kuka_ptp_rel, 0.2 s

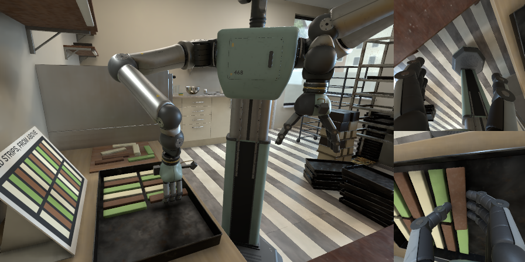R joints 78 41 -113 105 -73 -12 115, 393 -257 41, -16 -13 -98, 76 61 -21, 28, tips 0 -24 145, 23 21 146, 0 21 146, -23 21 146. L joints 126 38 -124 140 -63 10 -84, 360 174 276, 0 0 -100, 0 -100 0, 126, tips 0 76 145, 23 -74 147, 0 -74 147, -23 -74 147. Torso joints 837. Base. Camera 1015 14 472, -93 -25 -27, -27 96 2

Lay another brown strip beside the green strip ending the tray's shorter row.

R: PTP_REL {A1 -1.35, A2 -0.70, A3 -0.15, A4 -2.30, A5 1.18, A6 -0.26, A7 -0.99}
R: GRIP(24.8)
R: SET_thumb({thumb_x 0.0, thumb_y -2.1, thumb_z 0.7})
R: SET_middle({middle_x 0.0, middle_y 0.7, middle_z 1.0})
R: SET_ring({ring_x 0.0, ring_y 1.3, ring_z 0.6})
L: PTP_REL {A1 -0.01, A2 -0.06, A3 0.03, A4 -0.03, A5 0.00, A6 0.02, A7 0.03}
